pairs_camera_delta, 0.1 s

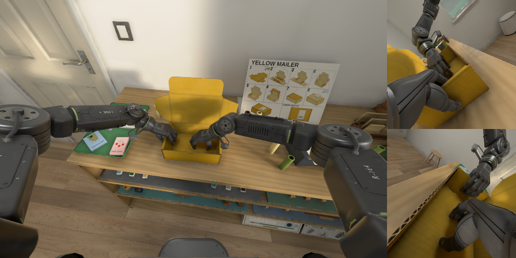R 36 88 678, -1 66 75, -98 -14 12, 47, tips 13 10 104, 17 68 105, 3 72 105, -10 74 102, -23 75 91. L -114 62 672, 17 66 74, -98 7 16, 20, tips 13 -24 107, 20 -56 108, 3 -57 108, -11 -63 102, -23 -78 91. Base. Head 0 49. Camera 582, 0 -66 -75

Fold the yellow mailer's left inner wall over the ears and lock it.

R: position x=+1 y=+8 z=+7 rotation rx=-0.3 ry=+0.2 rz=-0.3 grip=+6 thumb thumb_x=+0 thumb_y=-4 thumb_z=+0 index index_x=+0 index_y=+4 index_z=+1 middle middle_x=+0 middle_y=+1 middle_z=+0 ring ring_x=+0 ring_y=+0 ring_z=+0 little little_x=+0 little_y=+1 little_z=+0 | L: position x=+0 y=+11 z=+12 rotation rx=-0.2 ry=-0.1 rz=+0.1 grip=-13 thumb thumb_x=+1 thumb_y=-14 thumb_z=-4 index index_x=-1 index_y=+6 index_z=-1 middle middle_x=+0 middle_y=+3 middle_z=-1 ring ring_x=+0 ring_y=+0 ring_z=+0 little little_x=+0 little_y=-1 little_z=-1 | base forward=+0 left=+0 turn_left=+0.0 | head pan=-0.1 tilt=-0.2
